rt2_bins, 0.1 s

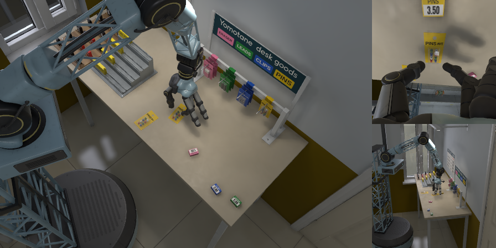R 613 86 900, -23 -18 -96, 52 -86 4, 43, tips 0 -34 176, 30 125 157, 0 32 178, -30 123 158. Base. Camera 303 -620 2087, 23 45 -86, 92 -39 4

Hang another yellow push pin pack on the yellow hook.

0 128 128 123 128 128 128 184 128 128 128 128 128 128 128 128 128 128 128 128 128 128 128
